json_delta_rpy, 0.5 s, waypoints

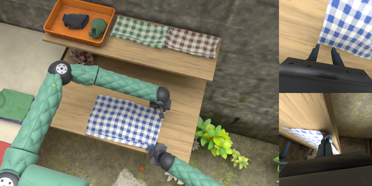R 522 -226 28, 44 56 -70, -88 14 -44, 2. L 742 -223 64, 10 0 -99, -9 100 -1, 40. Base. Camera -19 -317 1705, 45 13 -89, 28 -96 1

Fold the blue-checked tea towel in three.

{"right": {"position": {"x": -0.1, "y": -0.1, "z": -0.1}, "grip": 0.05}, "left": {"position": {"x": 6.5, "y": -23.7, "z": -17.9}, "rotation": {"roll": 0.6, "pitch": 0.4, "yaw": -4.3}}, "base": {"forward": 0.0, "left": 0.1, "turn_left": 0.0}}
